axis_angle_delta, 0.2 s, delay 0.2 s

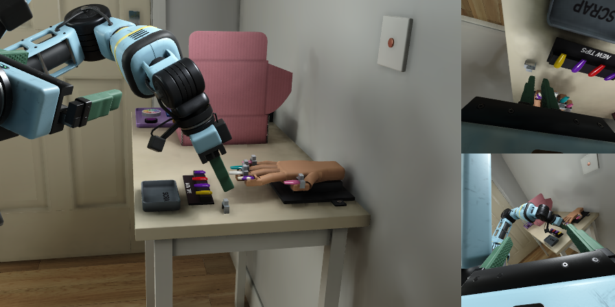R 387 -96 297, 37 93 -7, 88 -37 -29, 110. L 604 213 50, 43 3 -90, -8 100 0, 15. Camera 506 -648 399, 12 94 -32, 99 -11 4

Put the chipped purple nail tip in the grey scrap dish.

right position: 0.0 0.0 0.0
left position: 1.9 1.4 0.2; rotation: 0.79 0.42 0.45 0.1
